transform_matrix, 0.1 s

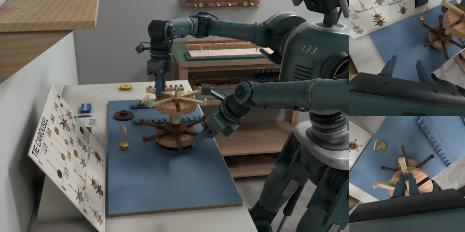R 493 -201 209, 0 0 -100, -59 -81 0, 11. L 446 113 196, 43 -47 -78, -74 -67 -1, 52. Base. Camera 759 1068 756, -22 -87 -44, -97 24 1
right matrix: 0.806 -0.592 -0.001 0.493 -0.592 -0.806 0.002 -0.201 -0.002 -0.001 -1.000 0.209; gripper: 0.011
left matrix: 0.517 -0.743 0.426 0.446 -0.579 -0.670 -0.465 0.113 0.631 -0.006 -0.776 0.196; gripper: 0.052
base: 0.000 0.000 0.000

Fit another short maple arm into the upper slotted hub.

right matrix: 0.817 -0.577 0.000 0.493 -0.577 -0.817 0.003 -0.201 -0.002 -0.003 -1.000 0.203; gripper: 0.000
left matrix: 0.516 -0.743 0.426 0.446 -0.579 -0.670 -0.465 0.113 0.631 -0.007 -0.776 0.196
